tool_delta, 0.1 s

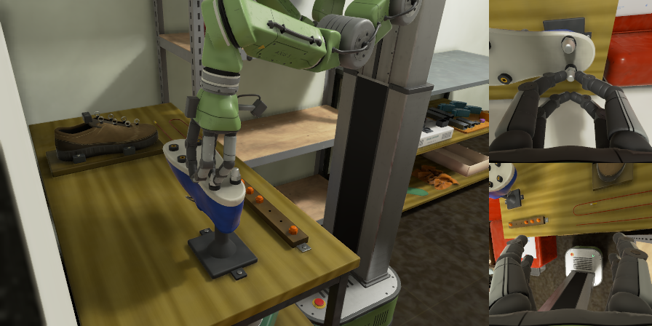R -29 270 1168, -18 87 -45, -44 34 83, 126, tips 18 -74 147, 18 74 147, -18 74 147, -18 -74 147. L -61 337 594, -16 98 -7, 42 0 -91, 9, tips 18 13 147, 18 -13 146, -18 -6 144, -18 6 144. Base. Camera 538, 1 47 88, 100 -2 0

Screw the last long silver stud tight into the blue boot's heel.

R500500500 L502493501509500555491t500488495i500518492m500510495r500490495 B500500500
